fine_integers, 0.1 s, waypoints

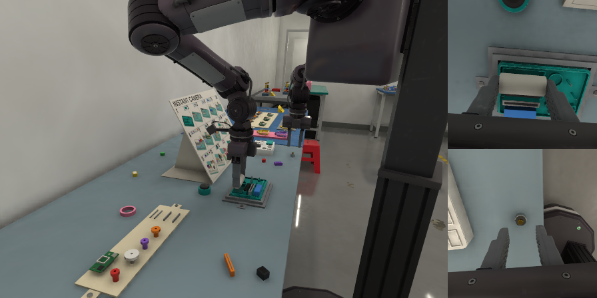R 313 -340 59, 0 0 -100, -94 -35 0, 34. L 293 105 56, 0 0 -100, 34 -94 0, 56. Base. Camera -124 741 391, 57 -76 -31, -80 -61 3
31311,-34007,5876,25751,-17959,9,3358,29270,10456,5632,-30938,-5416,45,5609,0,0,0

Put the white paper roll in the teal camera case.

31309,-34020,5875,25753,-17964,11,3358,29266,10306,5235,-30970,-5409,32,5304,-32,7,5
